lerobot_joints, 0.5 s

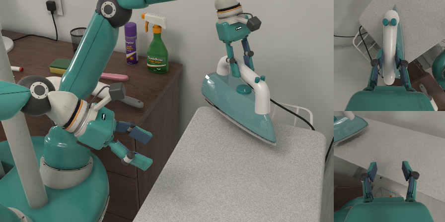R joints -50 -7 125 123 -36 57, 403 -7 1043, 74 34 -59, 41 -91 -1, 65. L joints 8 13 62 -7 83 123, 517 357 1060, 36 -15 -92, -68 -72 -15, 29. Torso joints 373. Camera 651 -506 1544, -30 75 -59, 93 37 0
{"right_j1.pos": -49.9, "right_j2.pos": -6.6, "right_j3.pos": 124.8, "right_j4.pos": 123.2, "right_j5.pos": -35.6, "right_j6.pos": 56.8, "right_grip.pos": 68, "left_j1.pos": 7.7, "left_j2.pos": 13.1, "left_j3.pos": 61.6, "left_j4.pos": -7.3, "left_j5.pos": 82.9, "left_j6.pos": 123.1, "left_grip.pos": 30, "t1.pos": 372.7}

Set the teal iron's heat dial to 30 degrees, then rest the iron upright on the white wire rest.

{"right_j1.pos": -50.1, "right_j2.pos": -6.7, "right_j3.pos": 125.0, "right_j4.pos": 123.1, "right_j5.pos": -35.7, "right_j6.pos": 57.0, "right_grip.pos": 68, "left_j1.pos": 20.1, "left_j2.pos": 20.3, "left_j3.pos": 46.0, "left_j4.pos": -7.4, "left_j5.pos": 85.2, "left_j6.pos": 126.8, "left_grip.pos": 0, "t1.pos": 373.1}
